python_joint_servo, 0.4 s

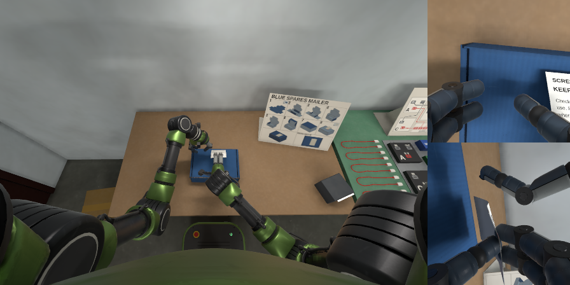R joints -45 -14 112 -18 -80 46, 458 -22 1003, 91 -2 -42, 42 -1 91, 0, tips 0 -6 144, 12 5 147, -12 6 146. L joints -11 8 95 39 -92 105, 515 66 976, 4 1 -100, -2 -100 -1, 28, tips 0 23 146, 12 -22 146, -12 -22 146. Torso joints 782. Base. Head 0 60. Camera 100 -1 1771, 50 0 -87, 0 -100 0
right.servo_j([-0.785, -0.252, 1.963, -0.314, -1.404, 0.810])
right.gripper.move(0.000)
right.move_thumb(0.000, -0.006, 0.144)
right.move_index(0.012, 0.005, 0.147)
right.move_middle(-0.012, 0.006, 0.146)
left.servo_j([-0.197, 0.148, 1.653, 0.672, -1.607, 1.829])
left.gripper.move(0.028)
left.move_thumb(0.000, 0.023, 0.146)
left.move_index(0.012, -0.022, 0.146)
left.move_middle(-0.012, -0.022, 0.146)
torso.move(0.782)
base.move(0.000, 0.000, 0.000)
head.move(-0.002, 1.049)

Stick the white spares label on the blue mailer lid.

right.servo_j([-0.788, -0.256, 1.959, -0.313, -1.398, 0.815])
right.move_thumb(0.000, 0.010, 0.136)
right.move_index(0.012, -0.014, 0.136)
right.move_middle(-0.012, -0.011, 0.137)
left.servo_j([-0.205, 0.154, 1.642, 0.678, -1.598, 1.834])
left.move_thumb(0.000, 0.024, 0.146)
